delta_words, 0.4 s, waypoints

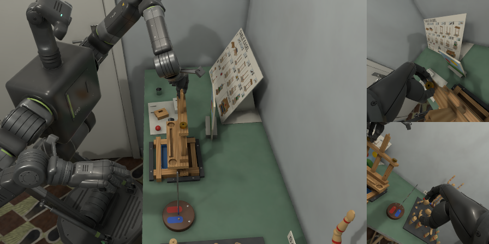R -183 711 473, 42 91 6, 90 -42 14, 46, tips 15 16 124, 24 77 125, 6 77 125, -10 40 66, -21 39 59. L -10 727 883, 1 100 0, -25 0 -97, 17, tips 16 -31 124, 23 -62 125, 6 -63 125, -10 -40 61, -21 -39 55. Base. Camera 1021, 0 71 71, 100 0 0

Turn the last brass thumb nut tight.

R left 1 up 1 away 1 close 1i500500500m500500500r500500500l500500500 L left 3 away 1 tipaway 1 cw 51 close 15t499489497i500503500m500506498r500499496l500500497 B500500500
